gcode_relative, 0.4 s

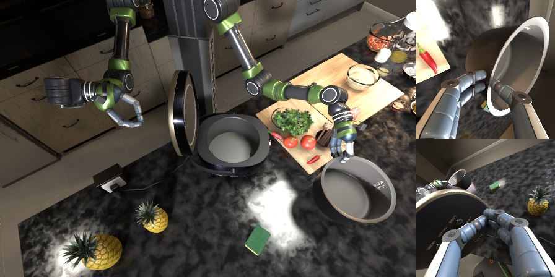R 657 73 425, 21 78 -59, 78 -49 -38, 0, tips 0 -3 144, 12 5 146, -12 5 146. L 544 776 211, 52 23 -82, 75 33 57, 0, tips 0 9 146, 12 -7 146, -12 -7 146. Camera 991 412 967, -49 -17 -86, -23 97 -6

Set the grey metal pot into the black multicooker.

T2 G91 G1 X-23.1 Y-47.0 Z69.0 A0.0 B0.0 C-7.9 S0.0
T2 M100 (thumb) 0.0 0.2 1.0
